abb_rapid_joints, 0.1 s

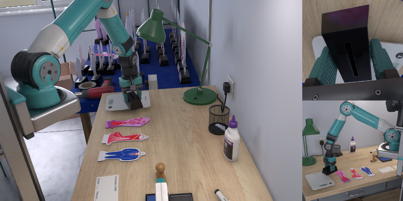R joints -12 57 105 0 18 127, 663 -6 81, 0 0 -100, -91 42 0, 53. Torso joints 871. Camera -86 -912 686, 61 64 -47, 69 -72 -7
MoveAbsJ [-12.3,56.6,105.4,0.2,18.2,127.2], vmax, fine, tool0;
g_MoveTo 52.6;
Set_torso [870.9];

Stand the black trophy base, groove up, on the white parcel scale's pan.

MoveAbsJ [-16.8,59.4,96.3,0.0,24.2,131.7], vmax, fine, tool0;
g_MoveTo 44.7;
